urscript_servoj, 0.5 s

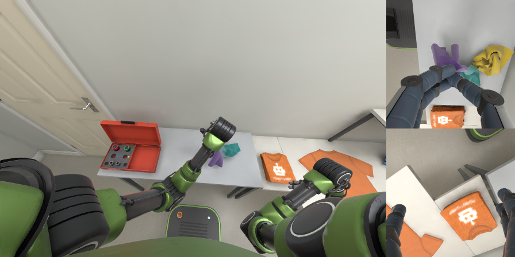R joints 50 -1 126 -36 -103 -131, 266 -540 194, 0 0 -100, 42 91 0, 126, tips 0 -75 146, 12 74 147, -12 74 147. L joints -44 19 115 -26 -101 -151, 462 -83 273, 0 0 -100, 100 -4 0, 0, tips 0 4 145, 12 -2 146, -12 -5 147. Torso joints 685. Base. Camera 106 4 881, 59 5 -81, 8 -100 0
servoj([0.8726, -0.0187, 2.2068, -0.6366, -1.7947, -2.2783]) # right
rq_move(0) # right
set_thumb([0.000, -0.075, 0.146]) # right
set_index([0.012, 0.074, 0.147]) # right
set_middle([-0.012, 0.074, 0.147]) # right
servoj([-0.7707, 0.3334, 2.0099, -0.4550, -1.7594, -2.6290]) # left
rq_move(255) # left
set_thumb([0.000, 0.004, 0.145]) # left
set_index([0.012, -0.002, 0.146]) # left
set_middle([-0.012, -0.005, 0.147]) # left
set_torso([0.685])
set_base([0.000, 0.000, 0.0000])

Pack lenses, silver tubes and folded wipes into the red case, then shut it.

servoj([-0.7693, 0.3308, 2.0113, -0.4538, -1.7578, -2.6297]) # left
set_thumb([0.000, -0.021, 0.129]) # left
set_index([0.012, 0.016, 0.136]) # left
set_middle([-0.012, 0.017, 0.135]) # left
set_base([0.000, 0.000, -0.0002])
